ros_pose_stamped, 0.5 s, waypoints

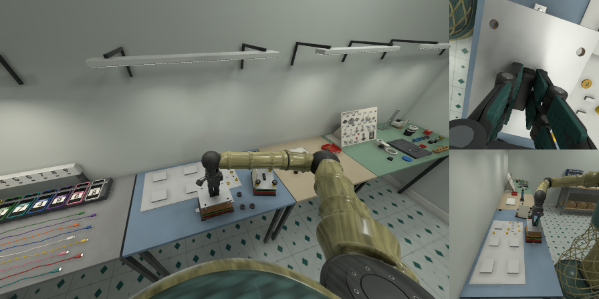R 601 -125 144, 0 0 -100, 100 -3 0, 16. Base. Camera 131 -28 829, 73 -25 -64, -32 -95 0
pose: {position: {x: 0.6009, y: -0.1248, z: 0.1443}, orientation: {x: 0.716, y: 0.698, z: 0.000, w: 0.000}}
gripper: {position: 0.0157}
base: {forward: 0.0000, left: 0.0000, turn_left: 0.000}

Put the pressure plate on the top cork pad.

pose: {position: {x: 0.6006, y: -0.1244, z: 0.1301}, orientation: {x: 0.716, y: 0.698, z: 0.000, w: 0.001}}
gripper: {position: 0.0000}
base: {forward: -0.0001, left: 0.0000, turn_left: 0.000}
